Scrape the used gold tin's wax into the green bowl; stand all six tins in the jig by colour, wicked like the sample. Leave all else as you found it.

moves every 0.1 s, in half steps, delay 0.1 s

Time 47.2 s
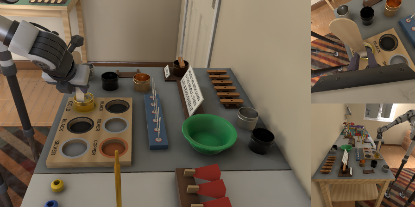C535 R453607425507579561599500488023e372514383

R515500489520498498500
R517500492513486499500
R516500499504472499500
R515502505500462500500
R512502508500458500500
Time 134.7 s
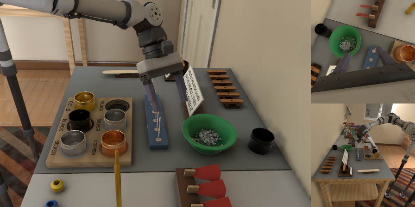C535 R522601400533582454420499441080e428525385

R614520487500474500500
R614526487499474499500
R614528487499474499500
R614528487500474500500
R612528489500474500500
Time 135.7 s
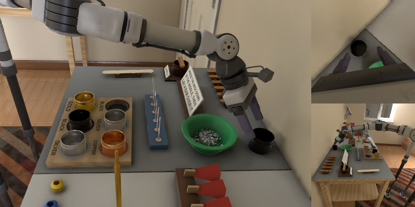C535 R578611394550582472452500412080e460546407

R521508497
hold
hold
hold
hold
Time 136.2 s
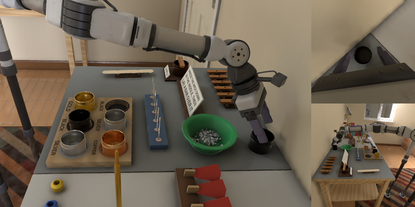C535 R583613393551582475456500410080e465550413

R504514504
R505528509
R505540509
R503540503
R500534500
R499526499
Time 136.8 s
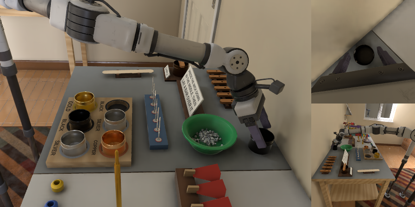C535 R584619394551582475456500410080e466553415

hold
hold
R500500500
R500500500500500500475
hold
hold
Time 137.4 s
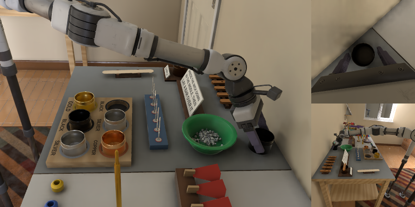C535 R584623394551582475456500410080e466555416

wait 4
R500500500500500500496
hold
hold
R491474503
R479448506500504500500
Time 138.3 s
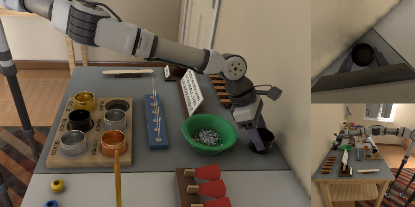C535 R584622394551582475456500410058e466555416

R453428514500510500500
R428430523500514500500
R408440528500520500500e436432431
R397454533501524501500e438442443
R391466536501524501500
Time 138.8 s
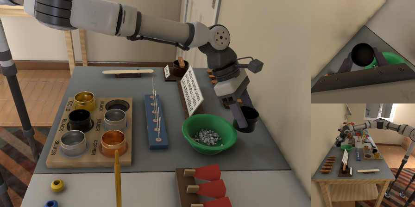C535 R571608398549582470448500415058e455540402

R390474534501524501500
R388478535501526501500
R388478535501526501500
R388478535499526501500
R388480535499526501500e460468483
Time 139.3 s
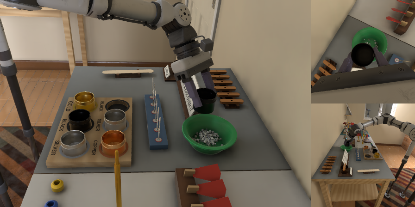C535 R540600408541582459429501429058e441528392

R388480535501526501500
R390480537501526501500
R388480535501526501500
R388486538499524501500
R393502534499520501500
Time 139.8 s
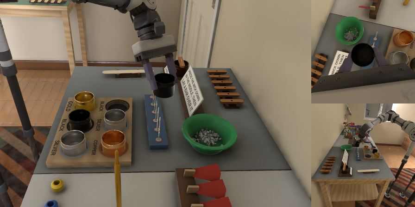C535 R512595417531582452415501447058e431520389

R400522536501518501500e486506491
R408550531501520501500
R417572528501520501500
R428576526500518500500
R438566522500514500500
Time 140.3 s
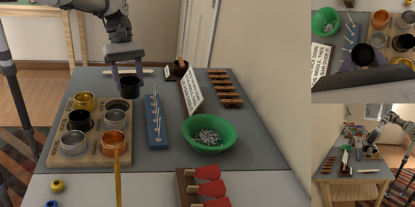C535 R488606425522582447408500461058e429522387

R454548515501510501500
R470534512501508501500
R486516505
R494506503
hold
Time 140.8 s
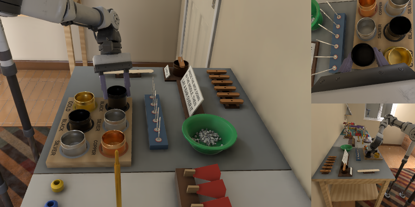C535 R480615428518582446405500468058e433529387

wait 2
R500514500
R500528500
R501534501e511530503
R501528501500500500516
R499516501
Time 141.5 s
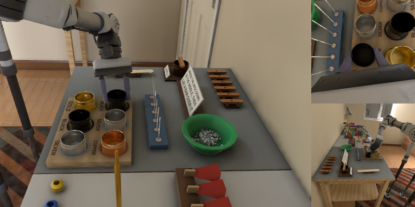C535 R480619428518582446405500468058e434532387

hold
hold
hold
hold
hold
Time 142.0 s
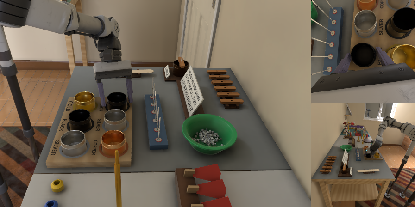C535 R480621428518582446405500468074e434534387

hold
R500488500
R500476500
R500460500
R503450494500500500460
R522442474503504500460
R543444452504510502460
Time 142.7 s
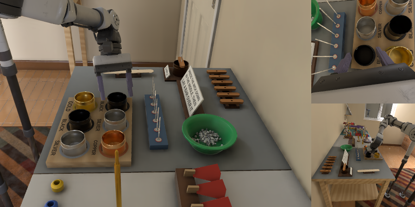C535 R480614428518582446405500468074e432529387

R555450436508514503460e461476487
R561460430510514502467e467490487
R564470425510514502500
R565478423510514502500
R566484425510516502500
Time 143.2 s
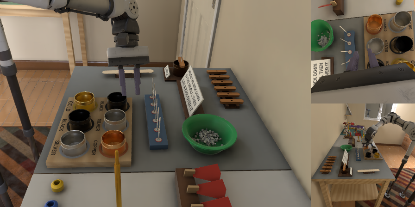C535 R493603413511586450402500478024e424523384

R564492427510516502500
R558498436508514500500
R549500444507512502500
R535502459506508500500
R524502473503504500500
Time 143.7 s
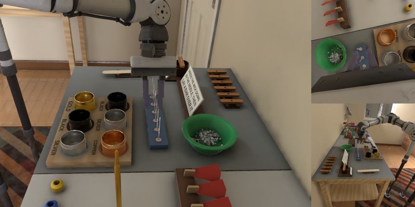C535 R508600395503590457400500491024e427526384

R512502486501502499500
hold
R500500500
hold
hold
R504516502
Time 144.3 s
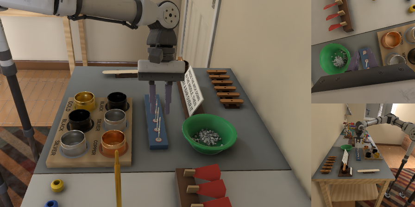C535 R511600392503591458400500493024e428527385

R507530505
R506542503
R503542500
R500536500
R500524500
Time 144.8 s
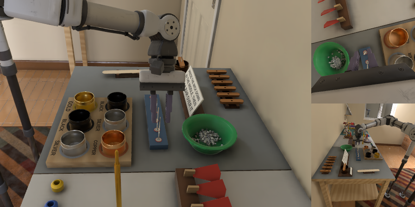C535 R512609392503591458400500493024e430531385

R500512500
hold
hold
R500500500500500500476
hold
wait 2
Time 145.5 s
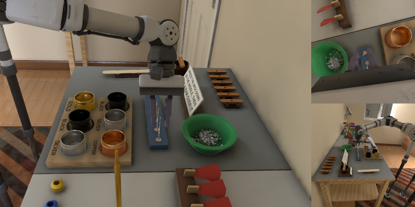C535 R512611392503591458400500493023e430533385

hold
hold
hold
hold
R489480497e487494495
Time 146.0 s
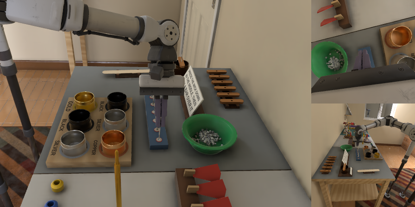C535 R512611392503591458400500493001e430533385

R473460495500502500500
R445450488500508500500
R420452484500512500500
R403464481500514500500
R398474478500514500500
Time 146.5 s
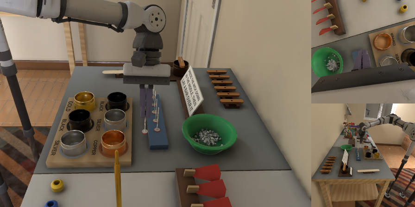C535 R502603390501591458400500498001e421527382

R396484479501514501500e409482484
R393492479501516501500
R393500479499516501500
R396502479499516501500
R410504482500514500500
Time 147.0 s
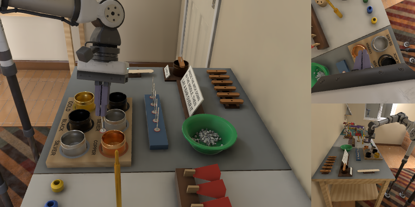C535 R473599384495590458401500512001e397521378

R424504486501512501500
R444504489501508501500
R462502492
R480502496500502500500
R493500498
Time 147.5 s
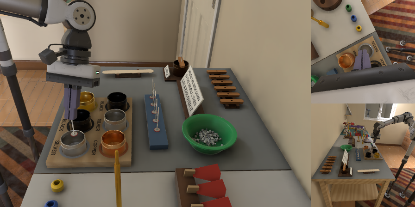C535 R457600381492591459402500519001e381519380

hold
hold
hold
R500520500
R500538497e506528492
R500550497
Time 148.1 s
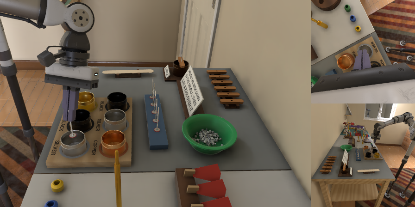C535 R457602381492591459402500519001e380519380

R500548497
R500540500
R500530500
R500520500
R500516500
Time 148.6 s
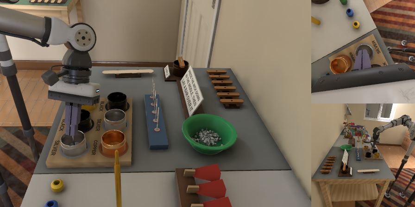C535 R457612381492591459402500520001e383526378

hold
hold
R500504500500500500521
R499502501
hold
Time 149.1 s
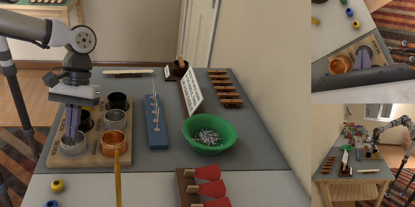C535 R457613381492590458402500520002e383527377

R500500500
hold
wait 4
R500488500
R500476500
R500462500
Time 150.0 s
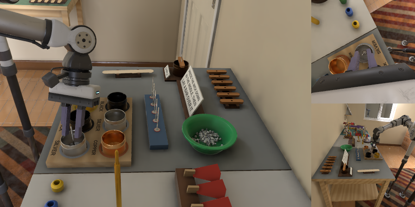C535 R457612381492591458402500520022e383526378

R503454503
R516458518503506500500
R535470535504512499500
R553484554506522497500
R563492567507530496500
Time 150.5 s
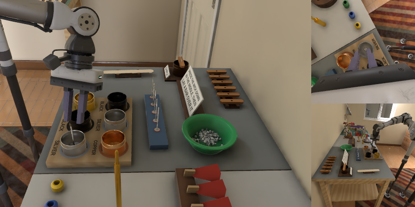C535 R460603384491591460403500523022e385522378

R569498575509536495500e596528498
R573498579509536495500
R576498582509534495500
R578498584507534493500
R579500582507534493500
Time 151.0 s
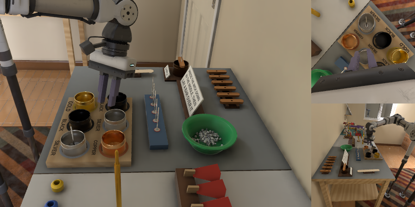C535 R478601403484594470414502550022e410527379

R578500581509534495500
R578498581509534495500
R575498581509534495500
R568498573507530493500
R559500560506524495500
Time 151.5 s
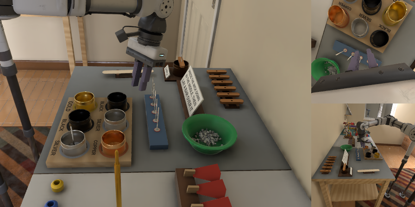C535 R498601424482597482433501574022e433531387

R544500544504518496500
R529498531503512497500
R515498516501506499500
hold
hold
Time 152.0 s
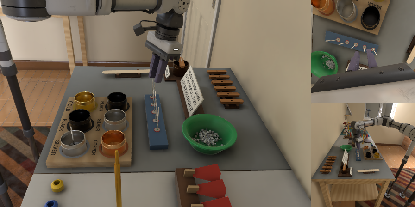C535 R508601435482598488444500583022e443533392

hold
hold
R500516500
R497532500
R497544500
R499542501
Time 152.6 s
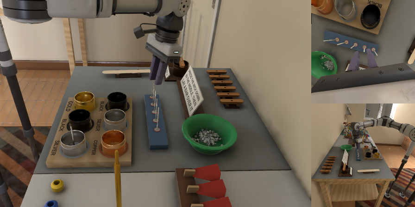C535 R508604434482598488444500583022e443535392

R499534501
R499524501
hold
R500504500
hold
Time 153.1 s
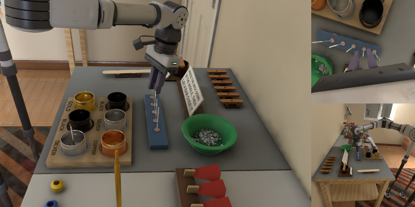C535 R507611435482598488444500583022e444539392

R500500500500500500478
hold
hold
hold
hold
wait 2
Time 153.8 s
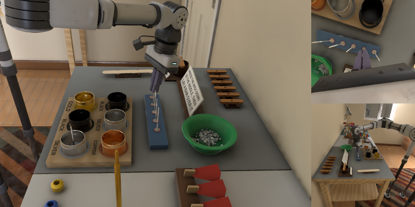C535 R507611435482598488444500583001e444539392

hold
R490480498e486496491
R476460495500502500500
R449448492500508500500
R425450490500512500500
